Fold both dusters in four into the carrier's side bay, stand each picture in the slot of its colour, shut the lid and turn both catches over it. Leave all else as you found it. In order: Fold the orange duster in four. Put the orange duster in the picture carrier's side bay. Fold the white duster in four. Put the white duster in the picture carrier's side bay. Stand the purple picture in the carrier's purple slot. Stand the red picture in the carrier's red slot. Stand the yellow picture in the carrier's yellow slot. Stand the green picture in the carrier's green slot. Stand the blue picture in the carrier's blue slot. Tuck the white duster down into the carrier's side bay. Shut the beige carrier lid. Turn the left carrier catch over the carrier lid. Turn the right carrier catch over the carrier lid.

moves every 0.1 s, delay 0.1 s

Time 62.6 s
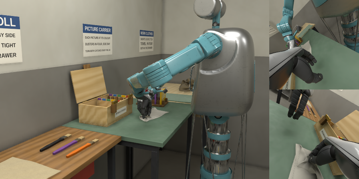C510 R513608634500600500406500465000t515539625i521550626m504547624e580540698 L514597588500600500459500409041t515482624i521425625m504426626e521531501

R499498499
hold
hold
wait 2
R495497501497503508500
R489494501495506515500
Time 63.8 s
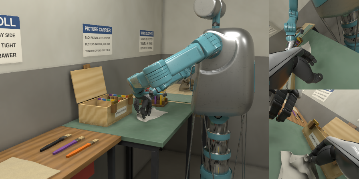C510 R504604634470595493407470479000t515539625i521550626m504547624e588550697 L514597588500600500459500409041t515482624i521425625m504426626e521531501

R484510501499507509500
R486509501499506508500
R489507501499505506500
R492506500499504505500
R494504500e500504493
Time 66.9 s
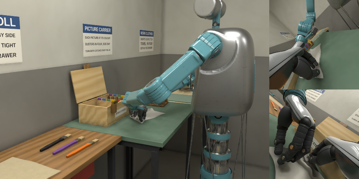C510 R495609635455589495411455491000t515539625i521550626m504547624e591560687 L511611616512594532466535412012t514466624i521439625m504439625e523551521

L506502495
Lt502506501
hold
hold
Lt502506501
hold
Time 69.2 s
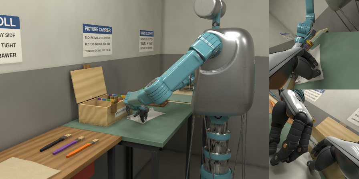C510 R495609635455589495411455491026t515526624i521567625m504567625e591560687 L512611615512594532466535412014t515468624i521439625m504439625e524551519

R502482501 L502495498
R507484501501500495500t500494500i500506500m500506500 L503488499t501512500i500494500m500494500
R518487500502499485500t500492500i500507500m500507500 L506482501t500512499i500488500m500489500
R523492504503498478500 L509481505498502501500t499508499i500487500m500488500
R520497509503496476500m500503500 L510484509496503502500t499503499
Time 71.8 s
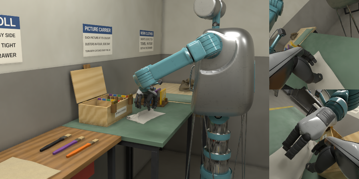C510 R510601653500600500440500420041t515519624i521574625m504575625e582530706 L525601642501600500441501419041t515481624i521425625m504425625e513541554

R497533489 L495533488500504501500
R499516496e497506493 L498516496
R500506500
L500503499500500500500
hold
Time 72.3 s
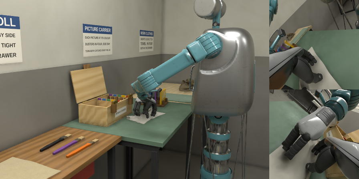C510 R509612649499600500437499422041t515519624i521575625m504575625e580536701 L524612638500600501437500423041t515481624i521426625m504426625e516546554

Rt500503500i500498500m500498500 Lt500497500i500502500m500503500
Rt500505500i500495500m500495500 Lt500495500i500504500m500505500
hold
Rt500505500i500495500m500495500 Lt500495500i500504500m500505500
Rt500504500i500495500m500495500 Lt500495500i500504500m500505500
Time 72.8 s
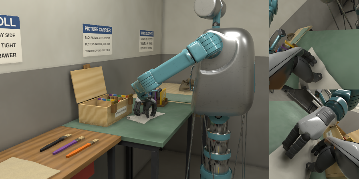C510 R509612649499600500437500422034t515521624i521571625m504571625e580536701 L523612638500600501437501423034t515478624i521428625m504430625e516546553

Rt500504500 Li500504500m500505500
Rt500504500i500495500m500495500 Lt501495500i500504500m500505500
Rt500504500i500495500m500495500 Lt501495500i500504500m500505500
Rt500505500i500495500 Lt501495500i500504500m500505500
Rt500505500i500495500m500495500 Lt500495500i500504500m500505500
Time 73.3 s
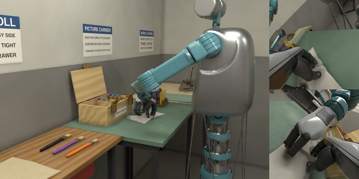C510 R509612649499600500437500422024t515525624i521564625m504564625e580536701 L523612638500600501437501423023t515473625i521434625m504436625e516546553

Rt500505500i500495500m500495500 Lt500495500i500504501m500505500
Rt500505500i500495500m500495500 Lt500495500i500504501m500505500
Rt500505500i500495500m500495500 Lt500495500i500504500m500506500
Rt500506500i500495500m500495500 Lt500495500i500506500m500506500
Rt500506500i500494500m500495500 Lt500494500i500506500m500506500
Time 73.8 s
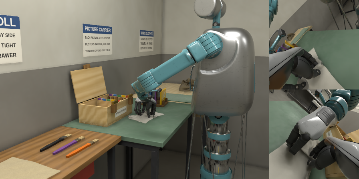C510 R509612649499600500437500422012t515530625i521557626m504557625e580536701 L524612638500600501437501423010t515467625i521440626m504444626e516546553

Rt500507500i500494500m500495500 Lt500493499i500506499m500506499
Rt500503499i500493499m500494500 Lt500492499i500508499m500507499
Ri500493498m500494500 Lt501496499i500507499
Rt501511497i499493497m500497498 Li500506499m500501499
Rt502524493i498487495m501495496 Lt501493498i500503499m500503498
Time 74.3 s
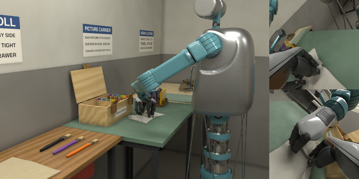C510 R509612649499600500437500422005t515532625i522552626m504551626e580536701 L524612638500600501437501423002t514465626i521446626m504449627e516546553

Rt503534487i497481491m501492494 Lt502482494i499509496m500506496
Rt504534484i497478489m501490494 Lt503471489i498517493m501511495
Rt504534484 Lt505464483i498521489m501513493
L500503499
hold
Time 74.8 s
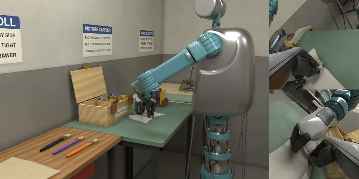C510 R509612649499600500437499422000t515536625i522550626m504551625e580536701 L523612638500600501437501423000t515464625i522449626m505450626e516546553

Rm501489494
R501503502500500499500
Ri497478489
hold
hold
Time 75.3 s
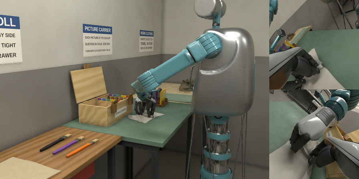C510 R509612649500600499437500422000t515536625i521550626m502551625e580536701 L523612638500600501437501423000t515463625i520448626m506450626e516546553

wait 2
R501502502 L500502499
R501501502 L500501499
R500500502 L501500499
R500499501 L501499500
R500498501t504534484 L500499500
L500499500
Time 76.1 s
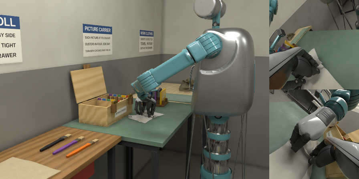C510 R509612649500600500437500422000t515536625i521551626m502550625e580536701 L523612638500600501436500423000t515463625i520448626m506450626e516545553

R500499501 L500498500
R499496501 L500495499
R499490501 L500490499e495492498
R500473500 L500474500
R500461500 L501462500
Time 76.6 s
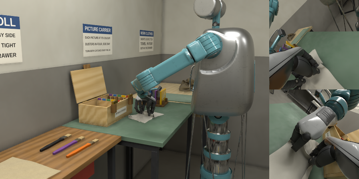C510 R509608650500600500437500422000t515536625i521551626m502550625e580534702 L523608638500600501437500423000t515463625i520448626m506450626e515544553

R500468501 L501469500
R500484500 L500485499
L500496500
L500499500
hold
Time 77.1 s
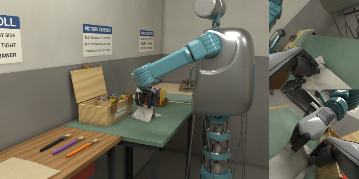C510 R509598649500600500437500422000t515536625i521551626m502550625e581528706 L523597638500600501437500423000t515463625i520448626m506450626e512538551

hold
hold
R496485491 L496485490
R491470482e487482496 L492470481
R489462477 L490463476
R490463476 L490464477
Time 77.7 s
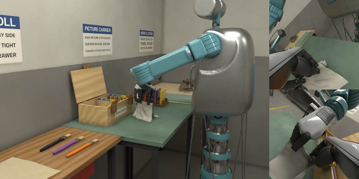C510 R507590645500600500437500422000t515536625i521551626m502550625e578525705 L521589633500600501437500423000t515463625i520448626m506450626e510536547

R489463478 L490464478e493478478
R492468481 L493468481
R503492497 L504493497
R515519517 L516520517
R522534528 L522534528499500500500
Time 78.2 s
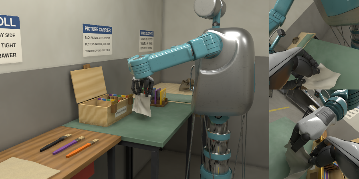C510 R505578638500600500437500422000t515536625i521551626m502550625e573517702 L519578626500600501437501423000t515463625i520448626m506450626e507528538

R522537529 L522537528
R521538526e522515515 L522538525
R521539525e521514512 L521539525
R520537526501500499500 L521537525501500499500
R520534525502500498500 L521534525502500499500
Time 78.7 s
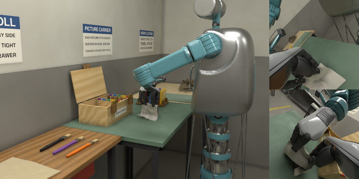C510 R516597652500600500437500422000t515536625i521551626m502550625e584525710 L530597640500600500437500423000t515463625i520448626m506450626e511538552

R519529523504500497500 L520530523504500498500
R516524521505500497500t504533485 L518525521505499497500t504466484i499521490m499512493
R511514515504500497500t503522490i499488494m502497497 L512515515504499497500t503477490i500511494m499504496
R507505510503500498500t501500498i500510501m501512500 L508506509503500498500t501500498i501490501m498489500
R504501506502500498500t500484500i500520500m500522500 L505502506503500498500t500516499i500479500m497479500
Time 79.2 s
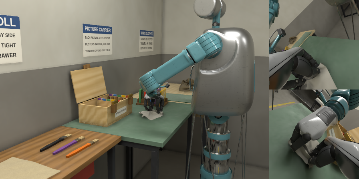C510 R524609662505600505437507423000t515536625i521551626m502551625e591530713 L538609650504600505437507423000t515463625i521448626m508449626e519547561

R504500504502500498500t500480500i499521500m501520500 L505501506t500521500m498481500
R504499504502500498500i499518499m501515500 L504499506502500499500i499484499m499485499
R505495507502500499500t500493500i500509499m501506500 L503496505502500499500t500499500i500502499m499502499
R506483516501500499500i500503499 L497488501501500500500t500499500i501500500m500499500e493492500
R508472527t500508500i500496500m500498500 L490481498499500501500t500503500i500496500m500496500
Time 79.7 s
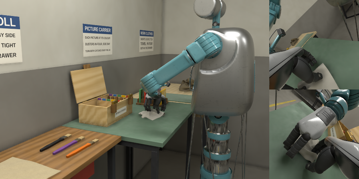C510 R527607666508599509437512423041t515518624i521575625m504575625e592528714 L541608653507599509437512423034t515478624i521429625m504429625e520548562

R511471536500501500500i500490500m500492500e524480518 L482480496497500503500
R513476539500504500500t500511500i500489500m500489500e528482517 L478484495495500503500
R511480534499511502500t500504500i500496500m500494500e529486514 L475490494495500504500
R508483525498517503500t500503500i500496500m500495500e527489511 L474495494495500504500
R505489515499514502500i500499500m500499500 L481498495496500503500
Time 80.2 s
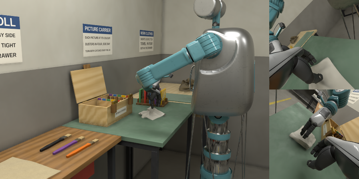C510 R533594683506599508429510430022t515528624i521565625m504565625e605519723 L530600650501600503437503423044t515483624i521423625m504424625e515541562

R503495507499507501500t501510497i500493498m500497499 L490499497
Rt500501500i500501500m501500500
Rt500508498i500495499m500497499
Rt499497502i500502502m500500501
Rt500503500i500498500m500499500
Rt501510497i500494498m500496499
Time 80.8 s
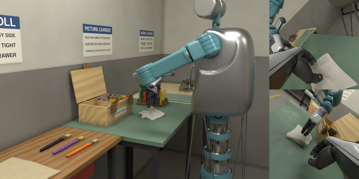C510 R534592686506600506422508437011t516535623i521561625m504562624e611517724 L526599649500600500437500423044t515483624i521423625m504424625e514539563

R502495505500506501500t500498500i500501500m500500501 L503505505
R505486515499516503500m500501501 L508514513
R508480523498523505500 L509523516499500500500
R509478524498526505500 L506528512
R508478523498526505500t500498501 L503526505
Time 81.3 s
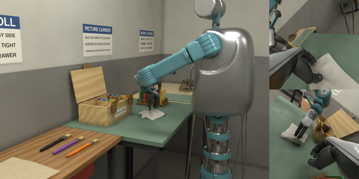C510 R535587691503600504411504454014t515533624i521562625m504562626e618515726 L528605653500600500437500423044t515483624i521423625m504424625e517541568

R508478523498526505500 L501517501
R508479524498526505500 L500508499t500494500i500504500m500504500
R509479524498526504500 L499503499
R507483518499520503500 L498502498i500504500m500504500
R503492509499510502500 L497502497t500495500i500504500m500504500
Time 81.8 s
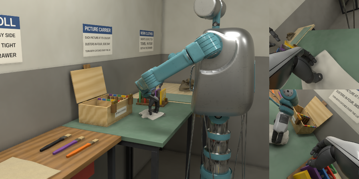C510 R540576704495600501400495500017t515531625i521563625m504562626e633512727 L529612655500600499437499423039t515480624i521426625m504426625e521545570

L497502496i500504500m500504500
R499501500500500500500 L498502496t500496500i500504500m500504500
L498502497t500496500i500504500m500504500
L497502497t500496500i500504500m500504500
R500500500 L497502496t500496500i500504500m500504500
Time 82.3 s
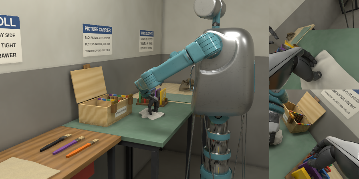C510 R540574706493600501401493508017t515531625i521563625m504562626e635511727 L528612653500600500437499423029t515475624i521430625m504431625e520545569

L497502496t500496500i500505500m500504500
L498502497t499496500i500505500m500504500
L498502497i500505500m500504500
L497502496t500496500i500506500m500505500
L497501496t500496500i500506500m500505500
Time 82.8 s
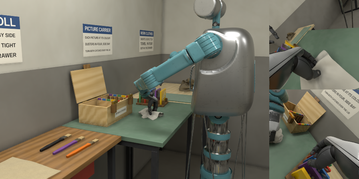C510 R540574706493600501401493508017t515531625i521563625m504562626e635511727 L527612652500600500437499423017t515469624i521436626m504437625e520545568

L497501496t500496500i500506500m500505500
L497500496t500496500i500507499m500505500
L498500496t500495500i500508499m500505500
L498499497t500495500i500507500m500506500
L498499498t500494500i500506500m500506500
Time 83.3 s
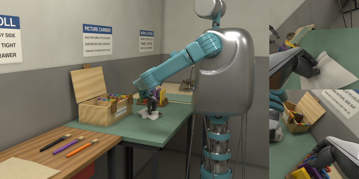C510 R540574706493600501401493508017t515531625i521563625m504562626e635511727 L526612650500600499437499423007t515465625i521444626m504443626e519545567

Lt500492499i500508498m500507499
L499498499t500496499i500508498m500507499
L500495499t500492498i500505498m500503498
L502482503t502480494i499512496m501506497
L507461509t503468487i498518492m501509494e489481501
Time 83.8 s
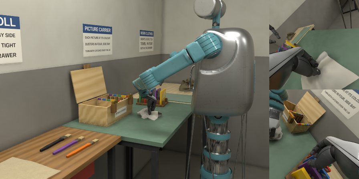C510 R540574706493600501401493508017t515531625i521563625m504562626e635511727 L525610650500600499437499423003t515466626i522449626m503448626e518544566

L507453510t504461482i497522489m501512494e487476502
L505460505
L502469501i498524488m502511494
L500473500t505462482
L499479500
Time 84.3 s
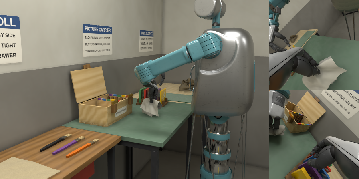C510 R540574706493600501401493508017t515531625i521563625m504562626e635511727 L528591653499600499437499423001t515464626i521448626m503449626e513535566

L500487500
L500494500
hold
hold
hold
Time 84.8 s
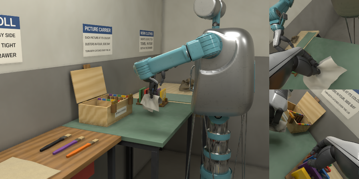C510 R540574706493600501401493508017t515531625i521563625m504562626e635511727 L528585653500600499437499423001t515464626i521448626m506449626e512532565

hold
hold
L497497499500490500500
L495495498501480500500
L493494496501476500500
L494494496501477500500
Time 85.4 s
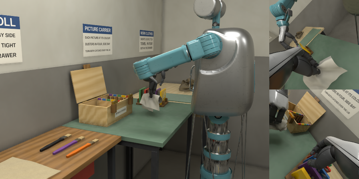C510 R540574706493600501401493508017t515531625i521563625m504562626e635511727 L526583652500600500452500412001t515464626i521449626m506449626e511532562

L494494497501477500500e495494486
L493494497501476500500
L493494496500476500500
L494494496500476499500
L494494497501477499500
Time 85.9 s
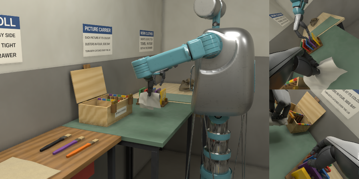C510 R540574706493600501401493508017t515531625i521563625m504562626e635511727 L523580650499600501493501400001t514464626i521449626m506449626e509530555

L495495498501480500500
L497497498500487500500
L499499499500493500500
L499500500
hold
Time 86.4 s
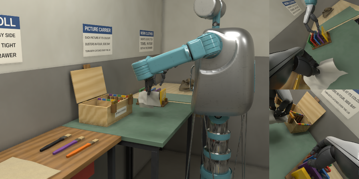C510 R540574706493600501401493508017t515531625i521563625m504562626e635511727 L521578649500600502519502402000t513464626i521449626m506448626e509532553

hold
hold
hold
hold
hold
hold
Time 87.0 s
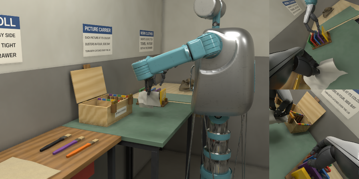C510 R540574706493600501401493508017t515531625i521563625m504562626e635511727 L521578649500600502518502402000t513464626i521449626m506448626e509532553

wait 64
R488503496500488500500 L499491499
R477507492500476500500 L497482499500501500500
R471508490500471500500 L496478499500502500500
R471508490500471500500 L496479500500503500500
R472507490500471501500 L496479499500503500500
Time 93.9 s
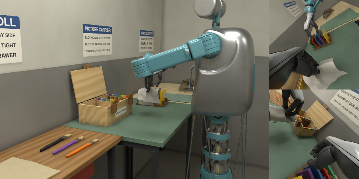C510 R533576703494600499402494481017t515531625i521563625m504562626e627512727 L520573649500600502517502401000t513464626i521449626m506448626e508529553

R472508490500471501500 L496479499
R472508490500471501500e457512490 L496478499500502500500
R471508490500470501500e455513486 L496479499500503500500
R473507490500471501500 L496481499e496486500
R476506490500475501500 L497484500500502499500
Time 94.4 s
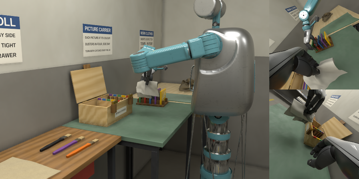C510 R518580698494600495425493434017t515531625i521563625m504562626e606518723 L518561649499600502512502401000t513464626i521449626m506448626e506523553

R484504494500484501500 L498488500
R492502497500492500500 L499492499
R498501500500497500500
hold
hold
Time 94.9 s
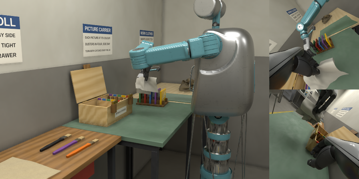C510 R510582695495600493445491417017t515531625i521563625m504562626e592522716 L517556648500600502510502401000t513464626i521449626m506448626e505519553

hold
hold
hold
hold
hold
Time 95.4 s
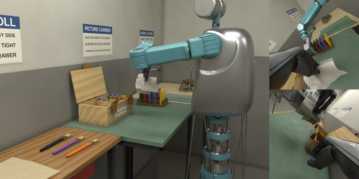C510 R510582695495600493445491417017t515531625i521563625m504562626e592522716 L517556648500600502510502401000t513464626i521449626m506448626e505519553

hold
hold
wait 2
L507510501506507499500
L515520502512514498500
L518525501515516497500
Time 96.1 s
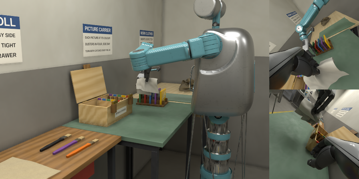C510 R510582695495600493445491417017t515531625i521563625m504562626e592522716 L519559649502600507504507400000t513464626i521449626m506448626e505521552

L518524501515516496500
L519525501515517496500
L519525502515517496500
L518526502515517497500
L517526502516517497500
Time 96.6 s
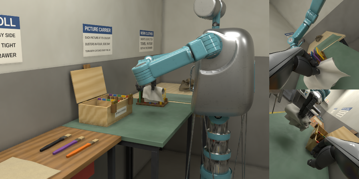C510 R510582695495600493445491417017t515531625i521563625m504562626e592522716 L529571651514594531475534409000t514464626i521449626m506448626e509536543

L516526502516517497500
L514526502515515497500
L510528500510511498500
R501500499t500502500m500499500 L505529497505506499500
R503502496i500499500 L500528493502502500500
